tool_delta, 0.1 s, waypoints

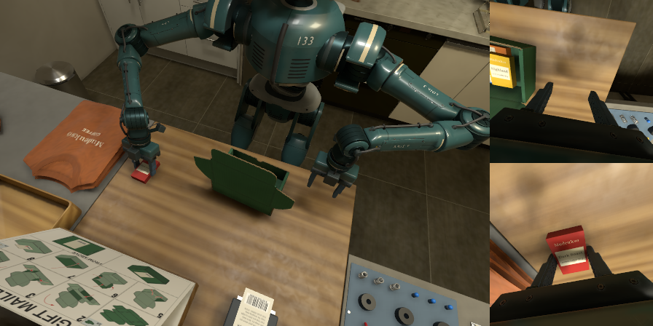R -309 774 468, -9 97 -23, 92 -1 -40, 55. L 269 667 352, -4 100 -9, 90 -1 -44, 68. Base. Camera 1594, 4 84 54, 100 -5 0

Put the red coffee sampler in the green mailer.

R493500471500500500497 L500499500500499500500 B500500500
